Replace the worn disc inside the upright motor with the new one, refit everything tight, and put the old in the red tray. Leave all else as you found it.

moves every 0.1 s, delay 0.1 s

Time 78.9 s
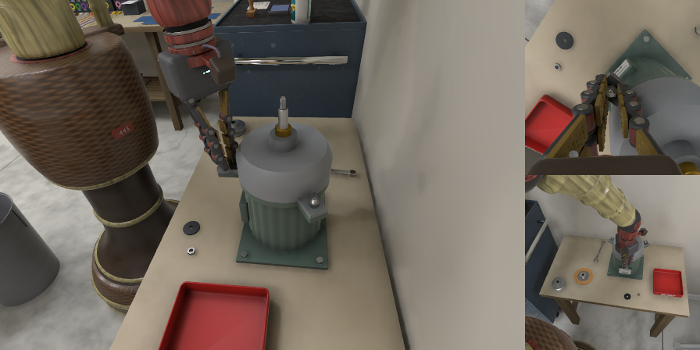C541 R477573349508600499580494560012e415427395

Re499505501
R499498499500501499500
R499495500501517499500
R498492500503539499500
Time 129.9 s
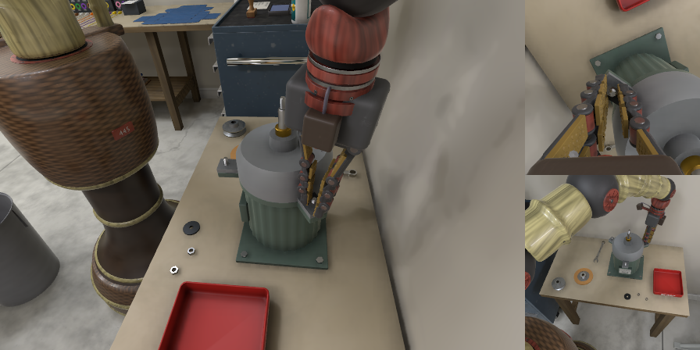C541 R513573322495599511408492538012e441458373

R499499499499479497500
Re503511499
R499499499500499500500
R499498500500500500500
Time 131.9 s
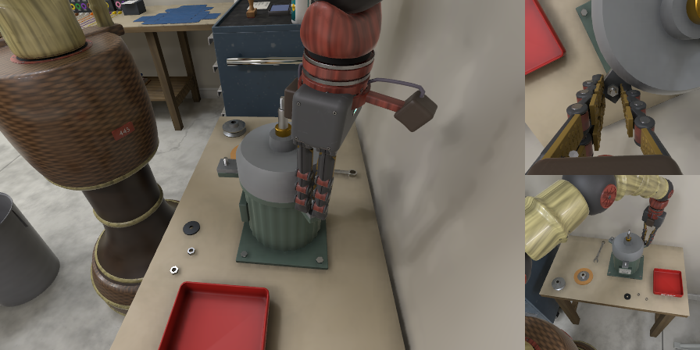C541 R513574322497600508549495587018e440456375

R499498500
hold
R499498500500500500496
R499498500503486499500
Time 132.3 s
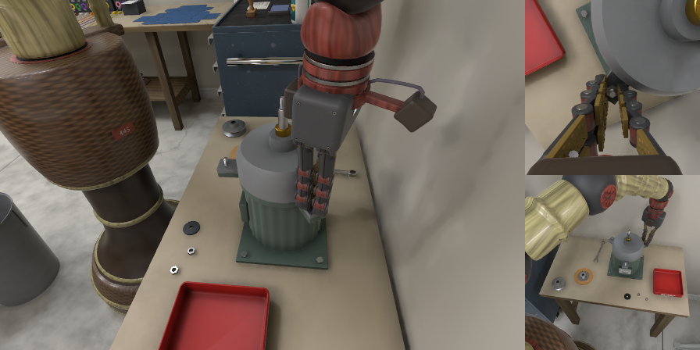C541 R513574322497600508549495587012e441456374

R499498499506463498500
R499498499507448496500
R499498499506443494500
R499498499504442492500
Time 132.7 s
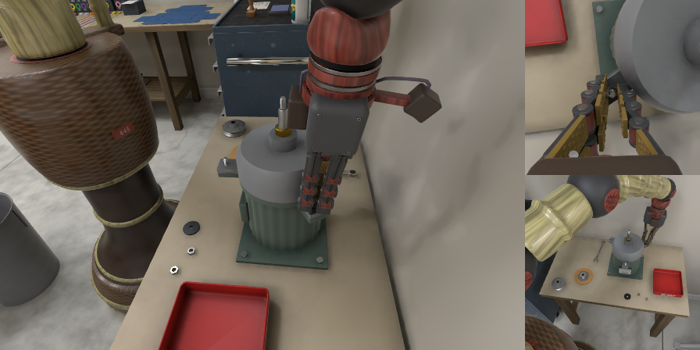C541 R513574322494599513508488599011e442459373

R499498499503442492500
R499498500502442492500
R499498500501442492500
R499498500500442491500
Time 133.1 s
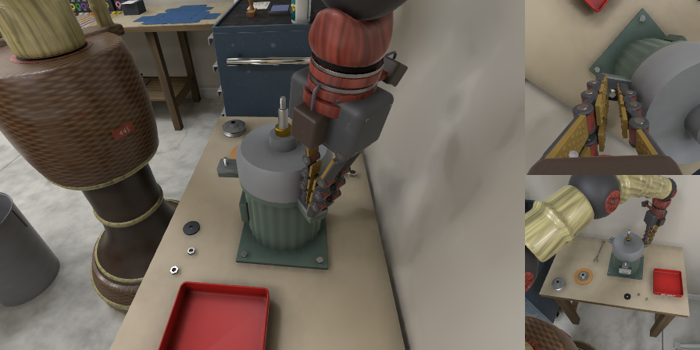C541 R513574322494599513431486571011e442459372

R499498500499442492509
R499498500498456494500
R500498500499479497500
Re500511500
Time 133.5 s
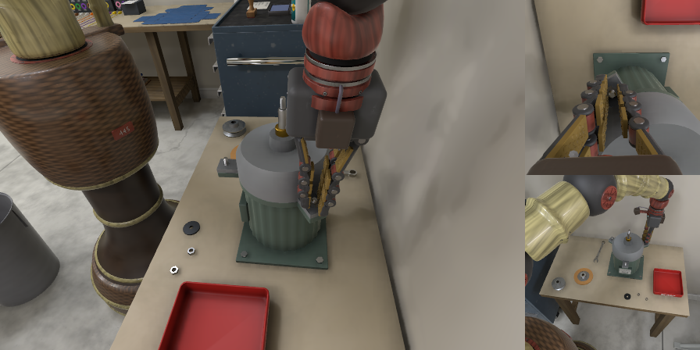C541 R513574322496600508400496503011e441456374

hold
hold
hold
R498496501500514501500
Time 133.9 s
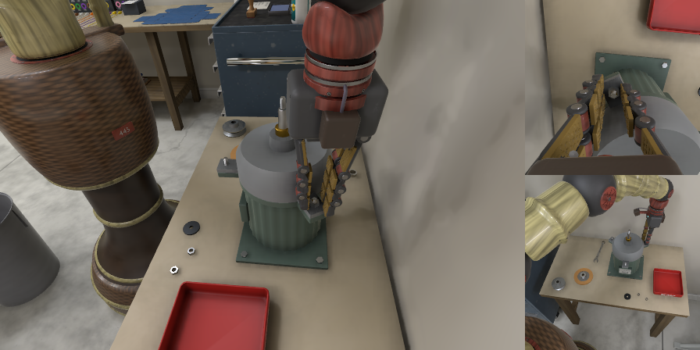C541 R513574322497600508400497499020e440457375

R498492500499537502500
R499491499498553504500
R500494498498557504500
R500498499498557504500
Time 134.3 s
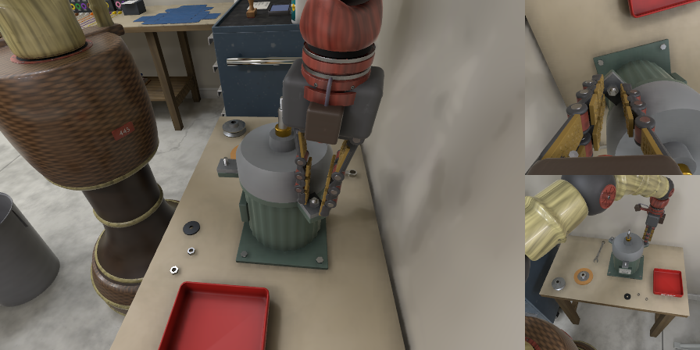C541 R513572321497600508409494542020e440455375

R499499499499558504500
R498498501499558504500
R497498502498558505500
R498501503498558505500
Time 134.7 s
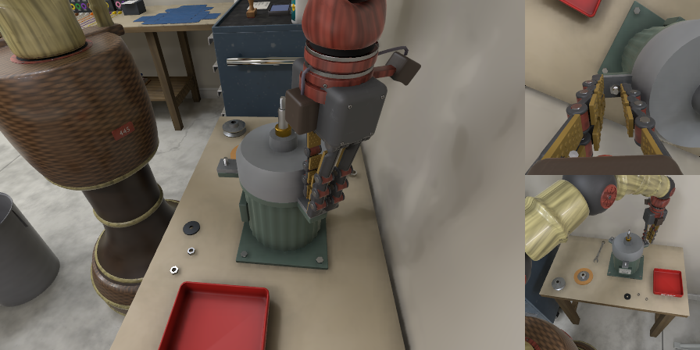C541 R513572321497600508471491595020e440456374

R499505502498558504489
R499505501499543503500
R498502500499521501500
Re503511498
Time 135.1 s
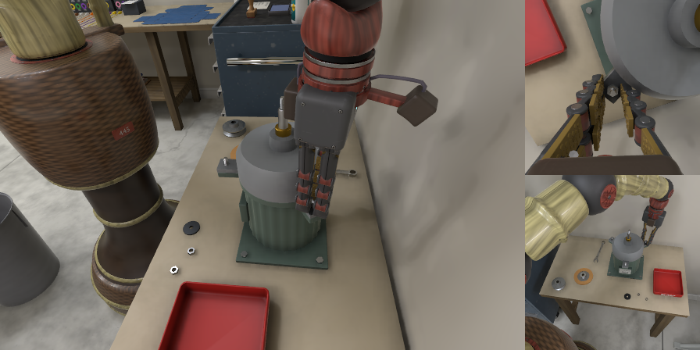C541 R513573322497600508545494589020e441456374

R498498501500500500500
hold
hold
hold
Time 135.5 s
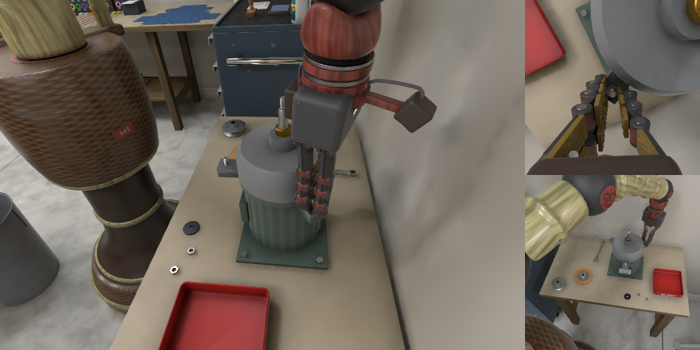C541 R513574322497600508549495587013e440456375

R498497500500500500496
R499497500503486499500
R499497500506463498500
R499497499507447496500
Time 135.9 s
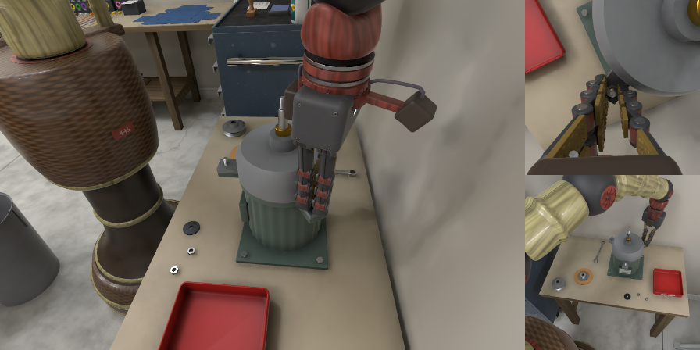C541 R513574322497600509543493590012e440457374

R499497499506443494500
R499497500504443493500
R499498500503443492500
R499498500502442492500
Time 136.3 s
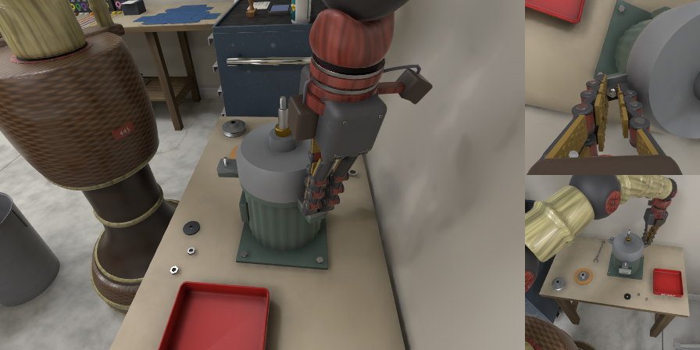C541 R513574322494599513457485589012e442460372

R499498500501442492500
R499498500500442492500
R499498500499443492500
R499498500498457494500
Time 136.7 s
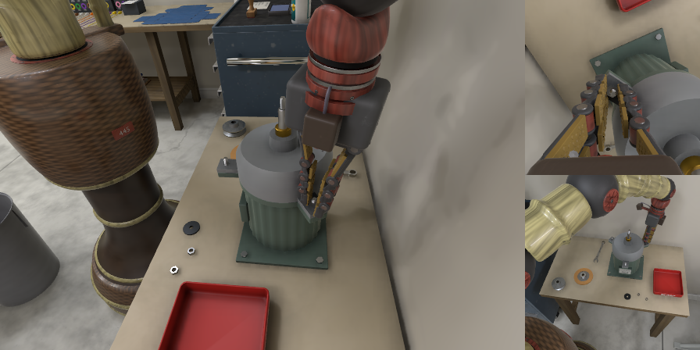C541 R513573322495599511407491537012e441458373

R499498500499479497500
hold
hold
R498498500500500500500
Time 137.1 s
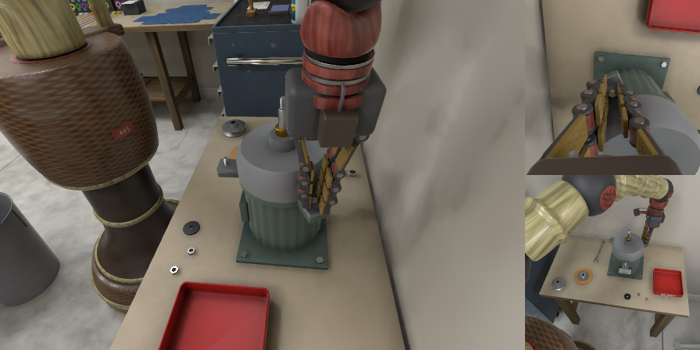C541 R513573322496600508400497499012e440456374

hold
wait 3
R499498501500500500510
R499498501500500500508
hold
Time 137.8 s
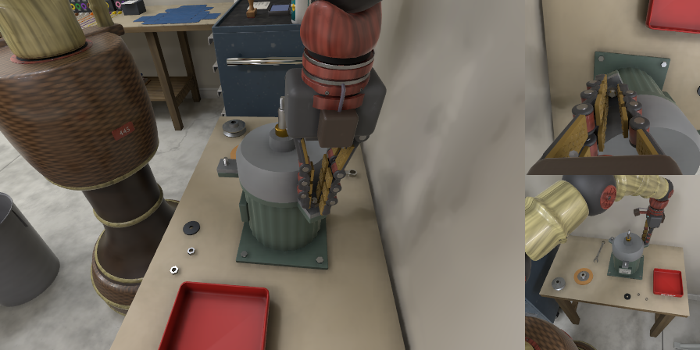C541 R513573322497600508400497498012e440456375

hold
hold
hold
R499497500499511500500
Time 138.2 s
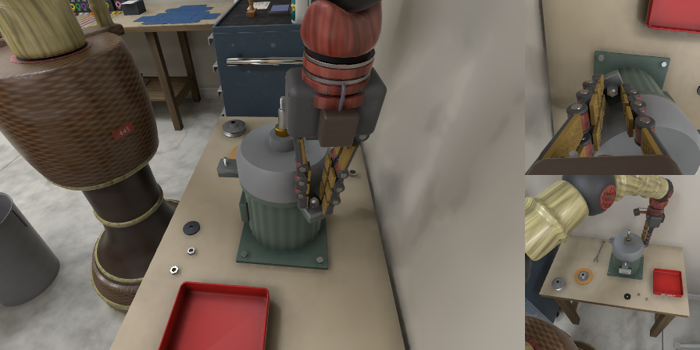C541 R513573322496600508400497499020e440456375

R499493499499533502500
R499491498498550504500
R500494498498556504500
R500498499498558504500
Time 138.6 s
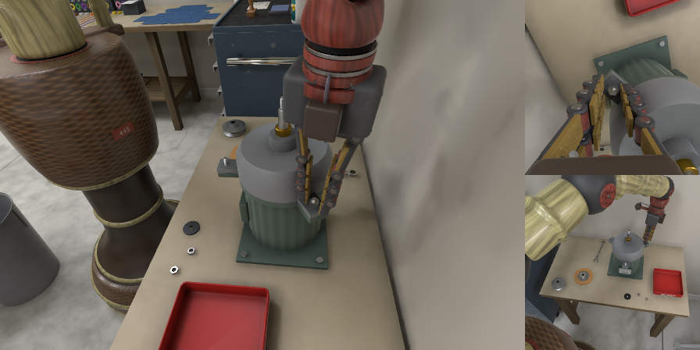C541 R513571321497600508412493547020e440455375

R499499499499558504500
R498498500499558504500
R498498502498558504500
R498500503498558505500
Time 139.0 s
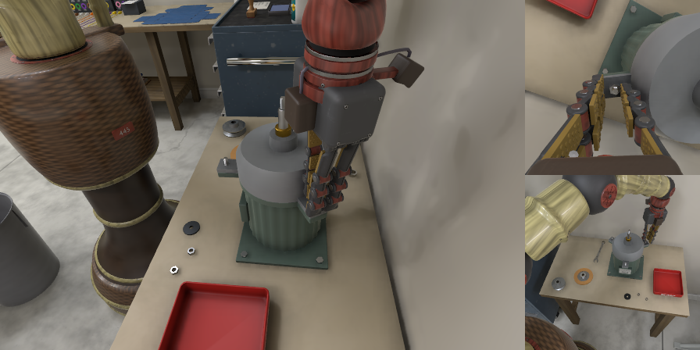C541 R513572321497600508477491597020e440455374

R498503502498557505500
R499505501499547503489
R499503501499526501500
hold
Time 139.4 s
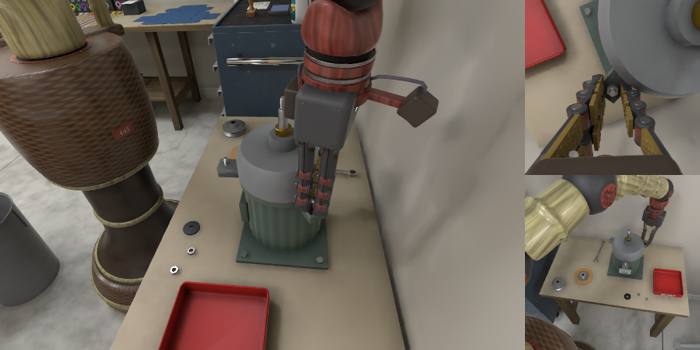C541 R513573322497600508547494588020e441456374

hold
hold
hold
hold
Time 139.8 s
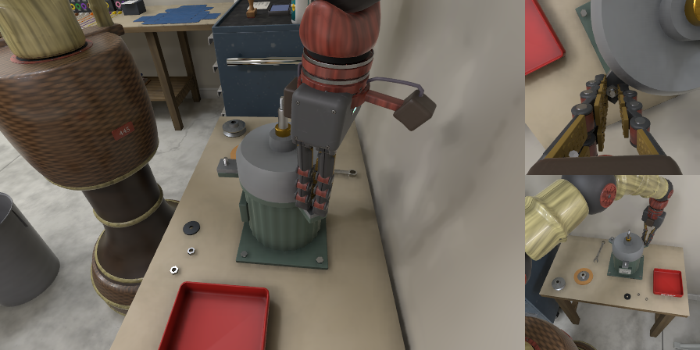C541 R513573322497600508549495587013e440455375

hold
R499498500502489500496
R499498499506468499500
R499498499508451497500
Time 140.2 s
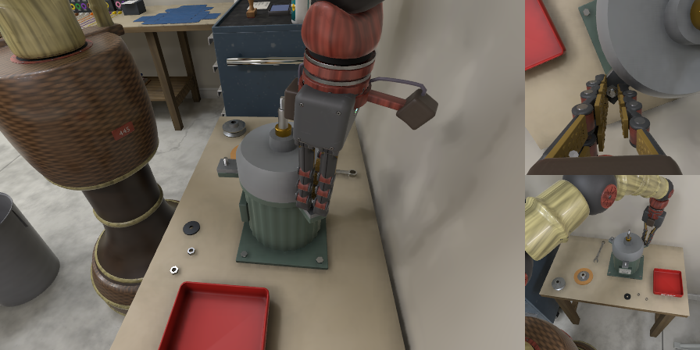C541 R513573322496599509539493592012e441456374

R499498499506444494500
R499498500504442492500
R499498500503442491500
R499498500503442492500
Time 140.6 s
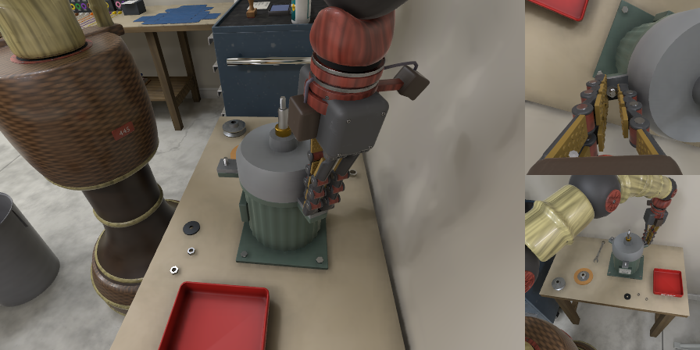C541 R513573322494599513460485591012e442459372

R499498500502443492500
R499499500500442492500
R499499500498442492500
R499499500498453493510
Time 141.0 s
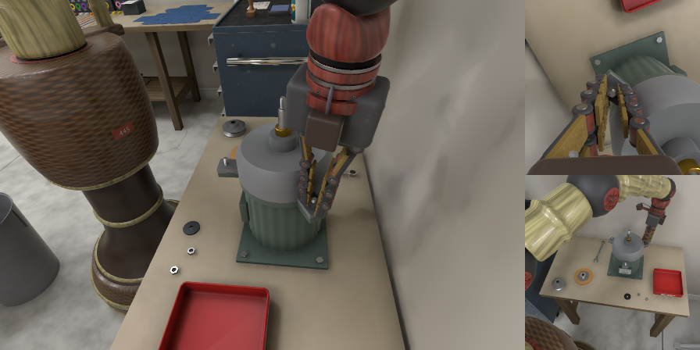C541 R513573322495599511405492531012e442458373

R499499500499475496508
hold
hold
R499498500500500500500
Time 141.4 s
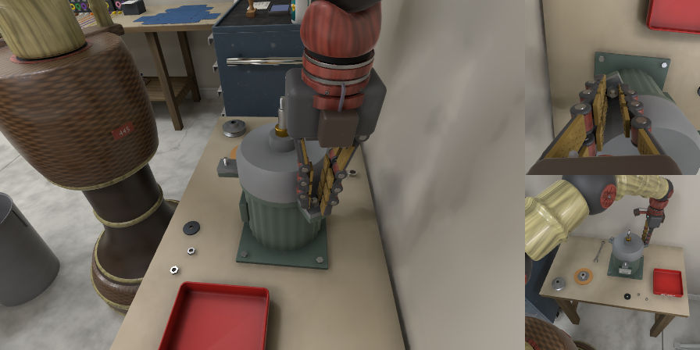C541 R513574322497600508400497499021e441456374

hold
R498496501500511501500
R499493500499533502500
R499491499498550503500
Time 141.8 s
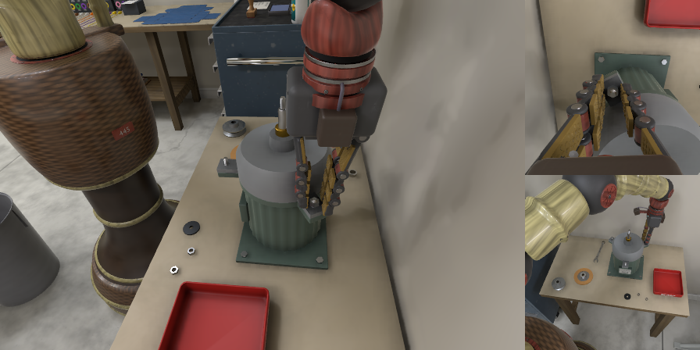C541 R513573322496600508401496510020e441456374

R500493498498556504500
R499497499499558504500
R499500500499558504500
R499499501498558505500
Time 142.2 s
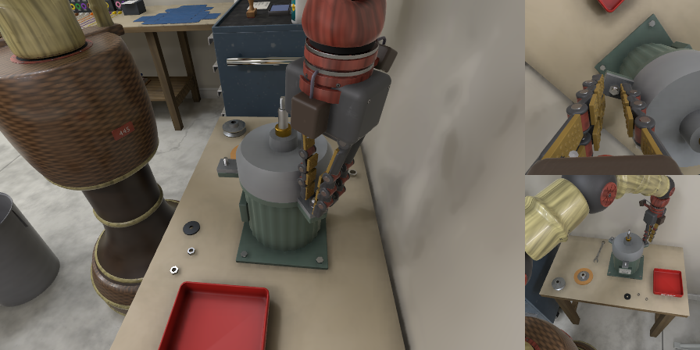C541 R513571321497600508439492579020e440455374

R498498502498558505500
R498499502498558504500
R498503502498558504500
R498505501499547503489
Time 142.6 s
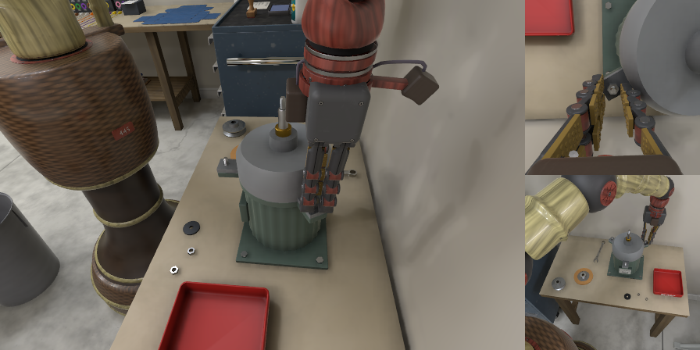C541 R513572322497600508519493598020e440454374

R499503501499525502500
R499499500
hold
hold
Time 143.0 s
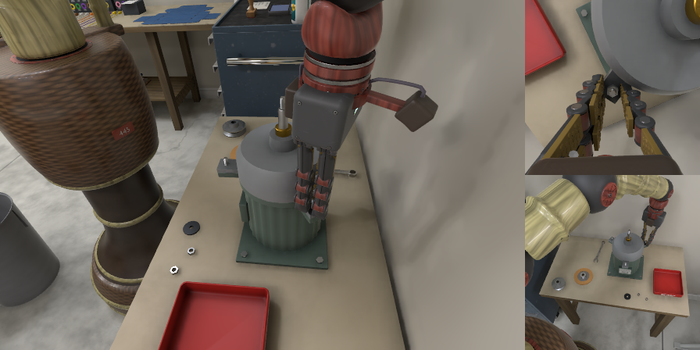C541 R513573322496600508549495587018e441455374

hold
hold
hold
R498498500500500500496
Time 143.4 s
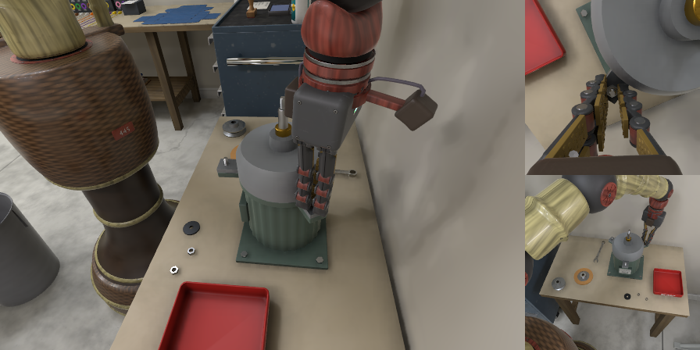C541 R513573322497600508549495587012e441455374

hold
R498498500502490499500
R499498499506468498500
R499498499507450497500
